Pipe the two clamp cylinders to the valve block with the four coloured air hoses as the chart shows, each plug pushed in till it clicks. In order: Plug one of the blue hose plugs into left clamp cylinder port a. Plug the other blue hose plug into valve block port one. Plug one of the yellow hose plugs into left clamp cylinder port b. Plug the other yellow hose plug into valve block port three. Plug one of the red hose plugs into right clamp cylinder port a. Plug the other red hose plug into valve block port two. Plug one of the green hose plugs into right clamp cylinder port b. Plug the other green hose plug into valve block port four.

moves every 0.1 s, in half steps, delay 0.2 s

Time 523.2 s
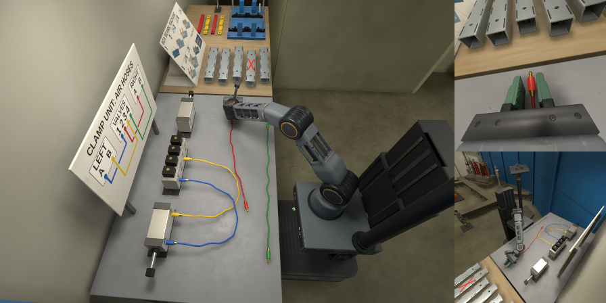C556 R504728487506546588600500494024e561669394

R500500500
hold
hold
hold
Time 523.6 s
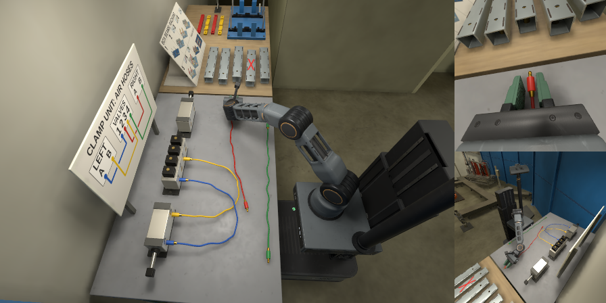C556 R504729488506546588600500494024e560669394

hold
hold
R500500500500500500476
hold
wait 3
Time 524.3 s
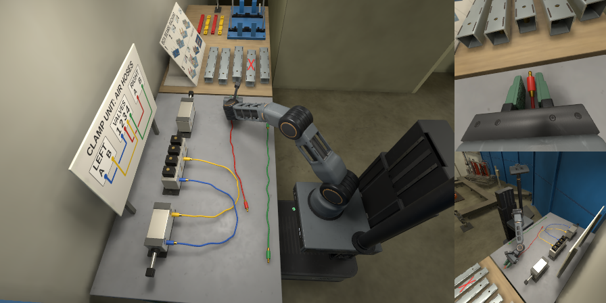C556 R504729488506546588600500494018e560669394

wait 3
R494480496501494502500
R489458489499484503500
R483444479499472503500
R477446470499466503500
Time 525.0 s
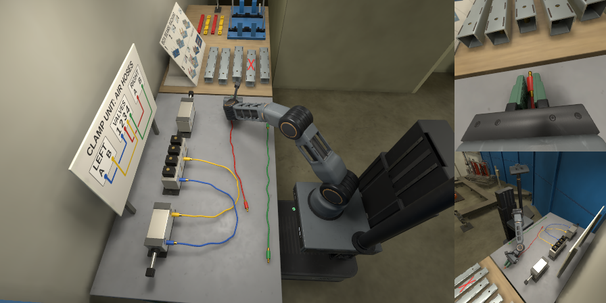C556 R503727487503546589600501497014e562666393

R471456460496462501500
R467466455496460500500
R468480453495460498500
R467490451497460497500
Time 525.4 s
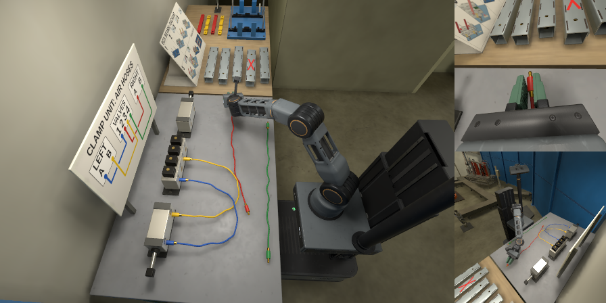C556 R499717482483547586598502518014e567659388

R466496449497460497500
R467500451496460495500
R469502450497460497500
R469502450497460499500
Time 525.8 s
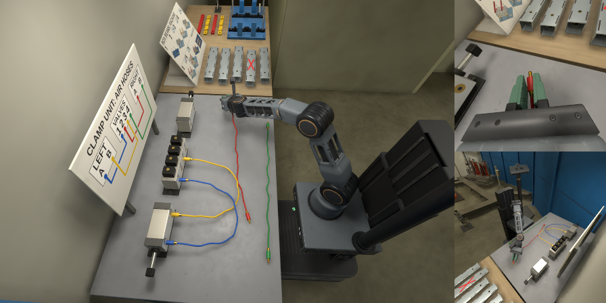C556 R492714471460550577589501545014e572654383

R468502448497460499500
R468502448497460499500
R470500447498458501500
R470502447498460501500
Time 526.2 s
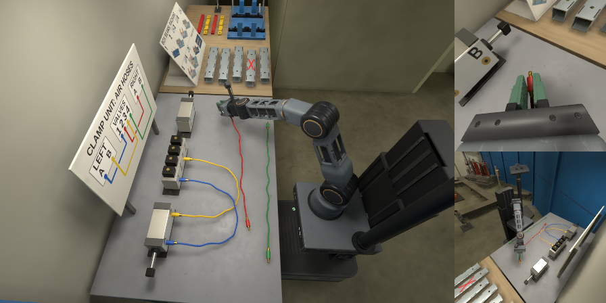C556 R486715461441552562573500569014e575652381

R470502447499460503500
R467502444501460502500
R467500444501460502500
R463500446501460504500
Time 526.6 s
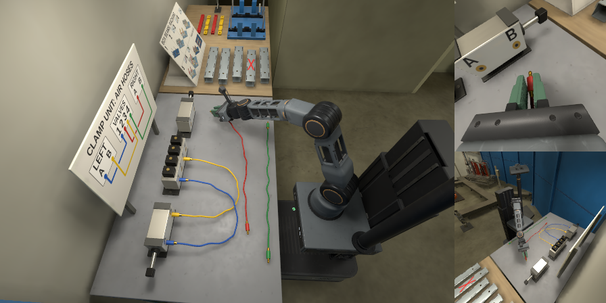C556 R479715449426553542549501587014e576651380

R459502447500460506500
R455504453500462506500
R454504467502468506500
R457504483502478506500
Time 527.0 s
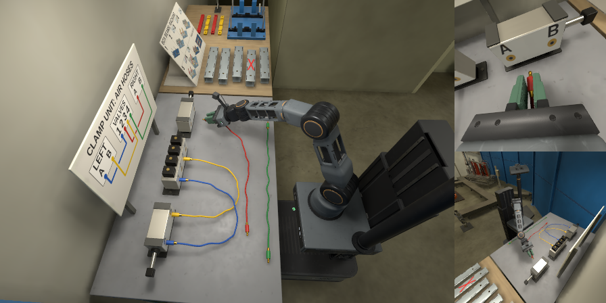C556 R471715436415550516519501598014e573653382

R472502494501488504500
hold
hold
hold
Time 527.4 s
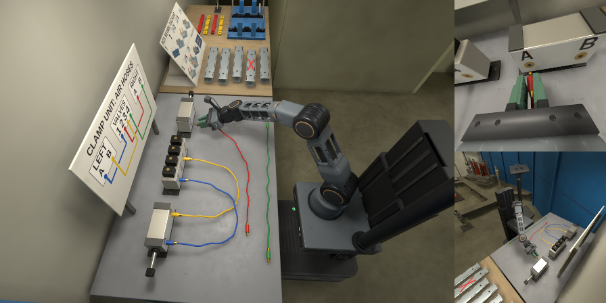C556 R463716433412547504505500600014e569656384

R492500501
R484500502
R479500502
R484498502
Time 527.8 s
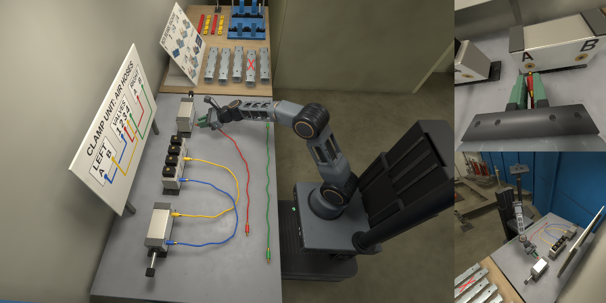C556 R462716433412547505505500600014e568657384

R484500502
R481498501
R480498499
R477500501
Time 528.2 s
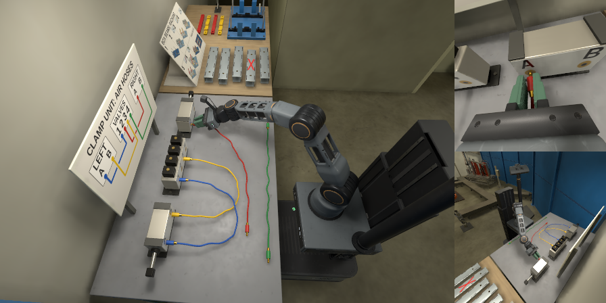C556 R459716433412547504505500600014e566659385

R478500500
R477500501
hold
R484498498
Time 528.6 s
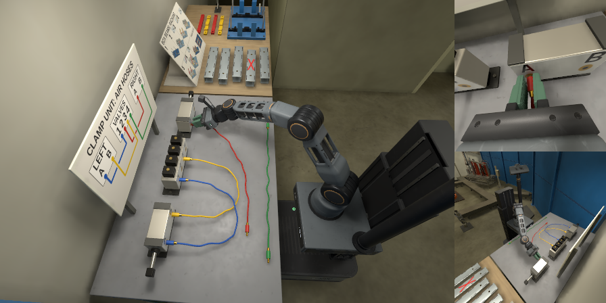C556 R457716434412548505505501600013e564660385

hold
R486498497501500504500
R487498499
hold
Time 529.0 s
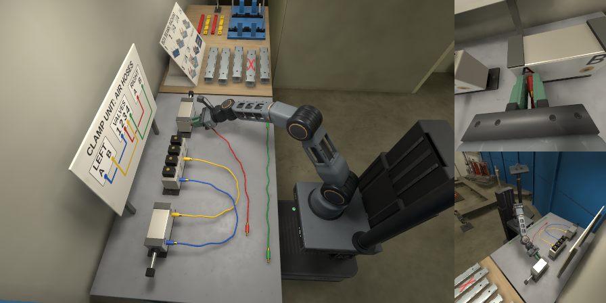C556 R456716434413548505506500600013e564660385

hold
R491498499
R497498499
R500498500
R502498499
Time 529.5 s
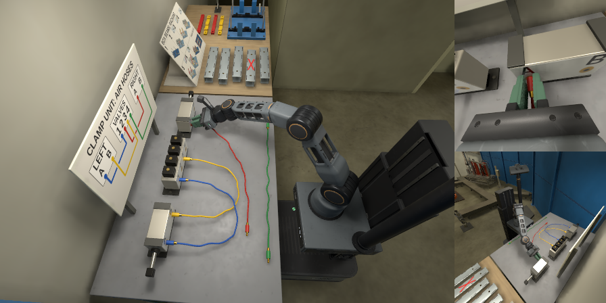C556 R456716434412548505506500600013e564660385

hold
hold
R501500497500500500511
R502500499
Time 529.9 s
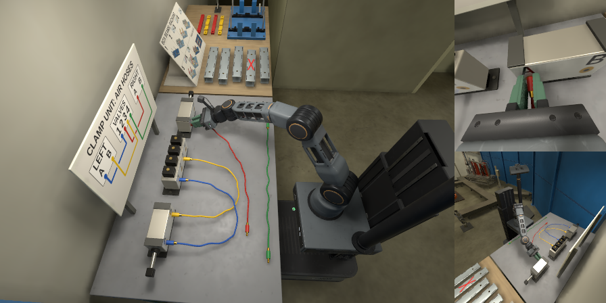C556 R456716434412547505506500600013e565660385

hold
hold
hold
R502498499
hold
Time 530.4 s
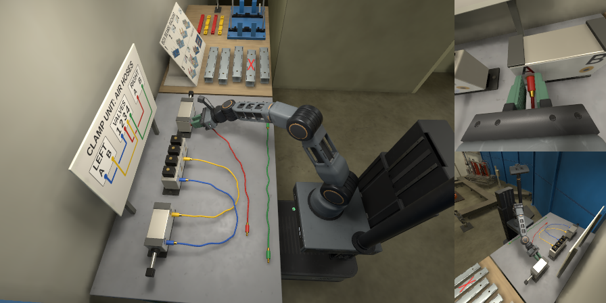C556 R457716434412547505506500600024e565660385

hold
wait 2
R514482497501498502510
R529464491503498503500
R546454471504492500500
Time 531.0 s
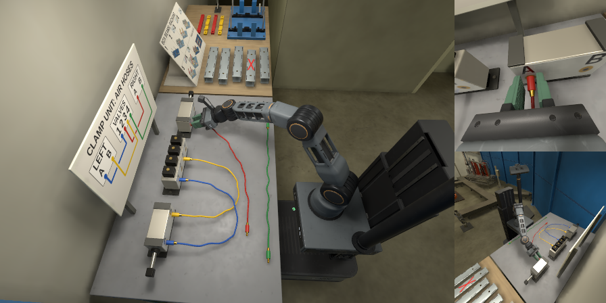C556 R457716434412547505506500600024e565659385

R554458446506486498500
R556472419505478496500
R551488402504474494500
R548502394504470494500
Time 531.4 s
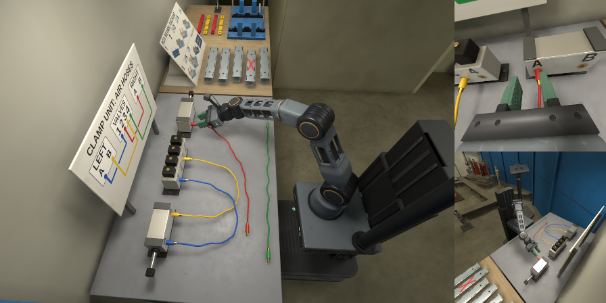C556 R467707426411546501499496600034e576650377

R547504391504466494500
R547506391504464494500
R546506389504462494500
R548506388505462496500
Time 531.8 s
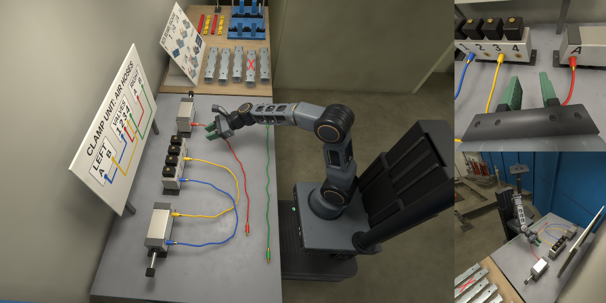C556 R476706407414550486480494598034e583645371

R547506391504460499500
R546506395504460499500
R546504395504460500500
R545504398503460501500
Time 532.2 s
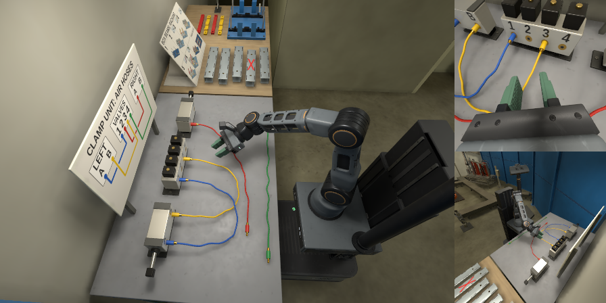C556 R487707381423552463452491587034e592641362

R545504402503460501500
R543504403503458501500
R544504405501458502500
R541504410501460502500
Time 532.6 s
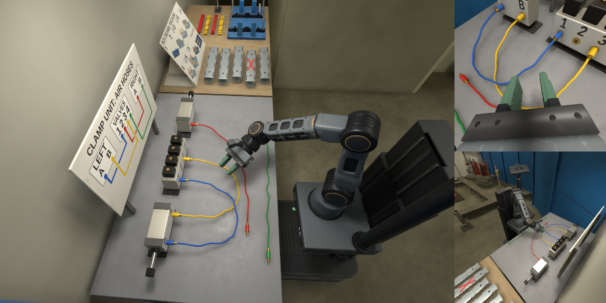C556 R497708361436553445430488570034e597640358

R542504412501460502500
R542502412499460503500
R541506414499460503500
R540512417497460499500
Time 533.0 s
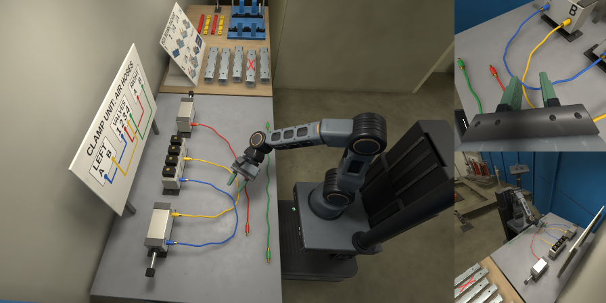C556 R505709344450553431415486550034e600639356

R539522420496462495500
R532542429496464489500
R525560440496468484500
R514564460495476483500
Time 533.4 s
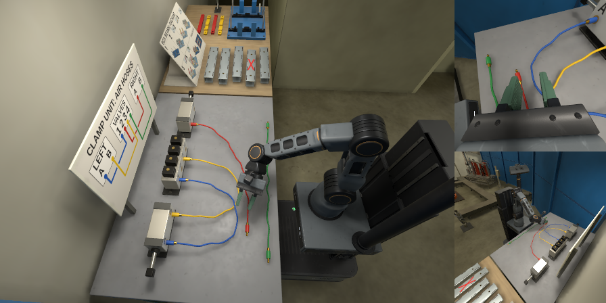C556 R514712325474552418403488523034e596640355

R509554479496484484500
R503532492496492491500
R501512497499498496500
R500500500
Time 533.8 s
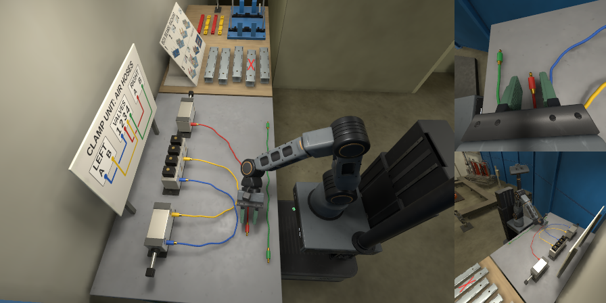C556 R517723318492551415400498508034e586642355

hold
hold
hold
R500502500
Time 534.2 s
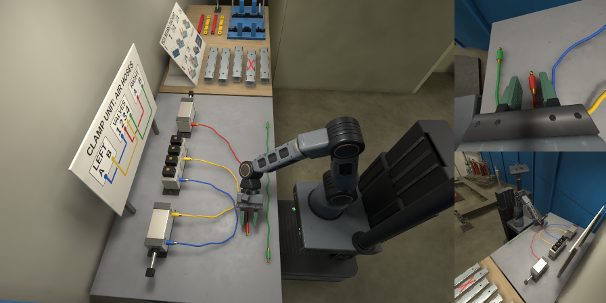C556 R517725317494551414400500507034e584643356

R499506498
R499510496500500500490
R498512494
R498512494
R499510496
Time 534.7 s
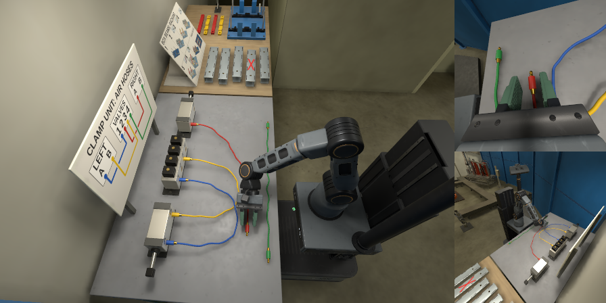C556 R517726317494551414400500507034e583643356

R499510498
R499512498
R500512496
R500510496
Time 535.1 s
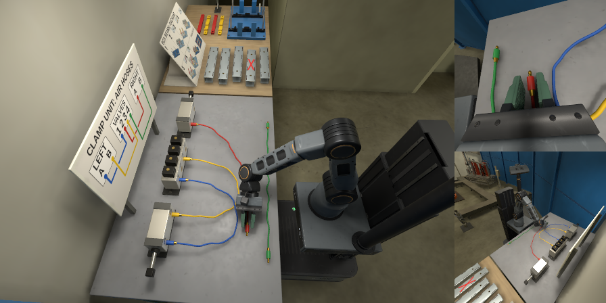C556 R517728316494551414400500507024e581644355

R500500500
hold
hold
hold
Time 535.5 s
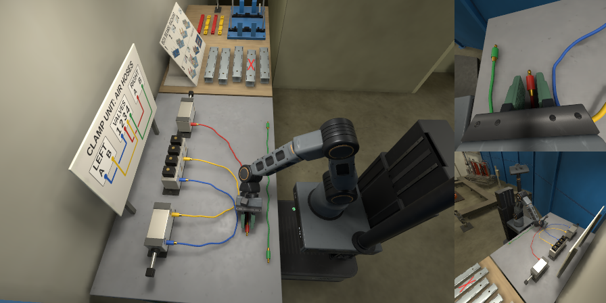C556 R516729316494551414400500507024e580644355

hold
hold
R499500498500500500476
hold
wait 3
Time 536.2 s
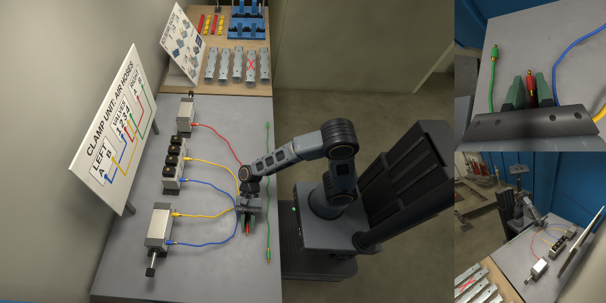C556 R516729316494551414400500507015e580644355

hold
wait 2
R497480503500506506500
R490460508501514513500
R484444513502522516500
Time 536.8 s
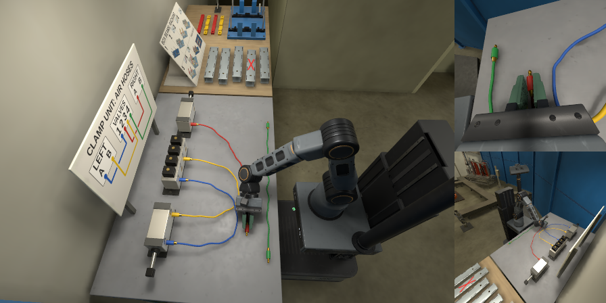C556 R516729316493551414400500508014e580644355

R477442518500528517500
R472444526500534517500
R468452532500536515500
R464464538497536510500
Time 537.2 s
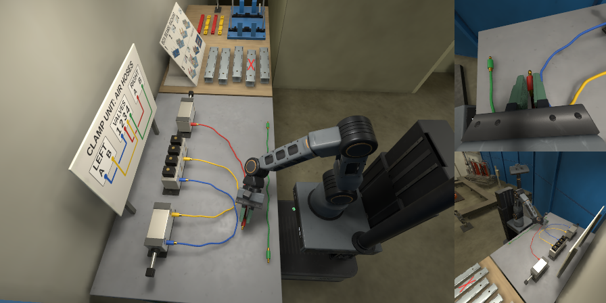C556 R512716320469549418405487528014e595640355

R459472542496536506500
R459482547497538503500
R457492548496538501500
R457498549495538498500
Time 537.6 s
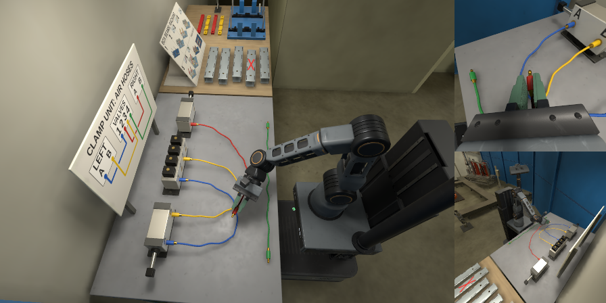C556 R504710327449546427414483549014e599639355

R457500549494538496500
R459500549494538496500
R457500549494538496500
R456500552494538496500
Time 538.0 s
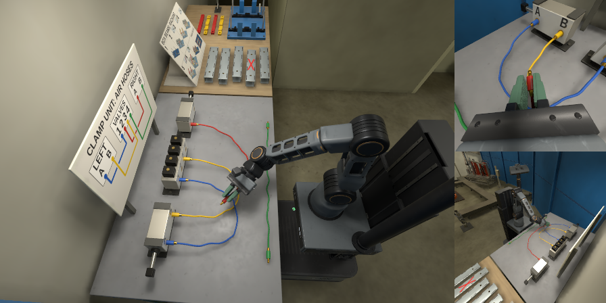C556 R494710339430544444433487573014e599639355

R457500554494538496500
R457502554491538495500
R457502554491538495500
R455502555491536495500
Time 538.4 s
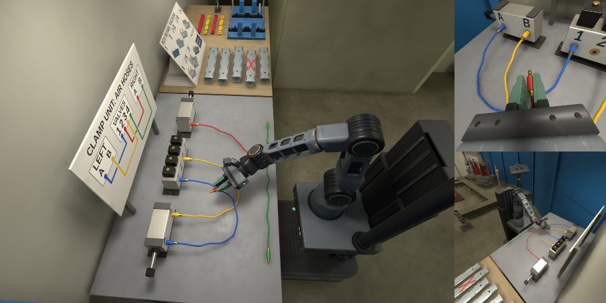C556 R485710350419544462455493589014e595640356

R454500557491536495500
R452502558491536495500
R450504557489536494500
R443512555489536494500
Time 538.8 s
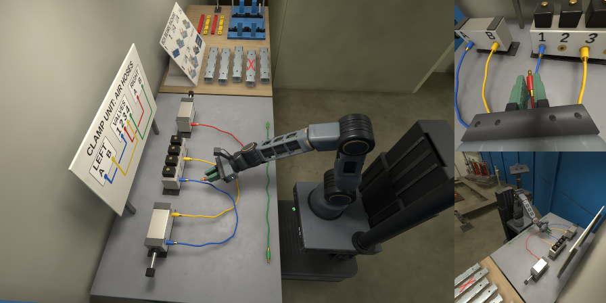C556 R476710361413546481479501598014e589641357

R441518552489534494500
R445524535491524495500
R456524520493514494500
R474516506497506497500
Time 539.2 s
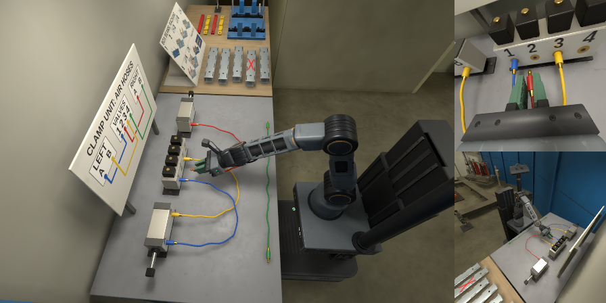C556 R464714371413549497502509600014e579645359

hold
hold
R500498500
hold
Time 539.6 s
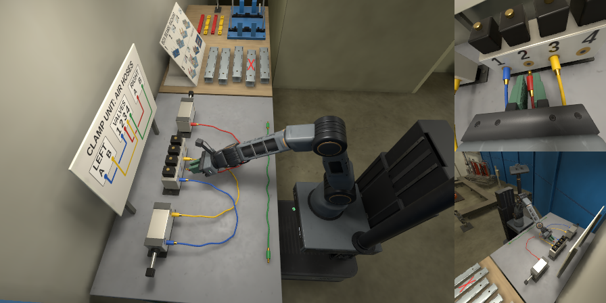C556 R461716372414551499505511599014e575646360

hold
R490500502
R481500501
R479500502
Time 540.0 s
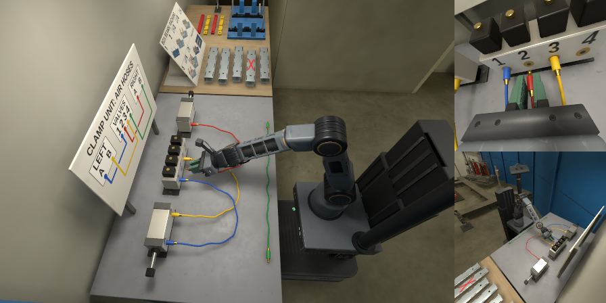C556 R460716372414551499505511599014e575646360

R481500501
R481498501
R483498500
R481498501
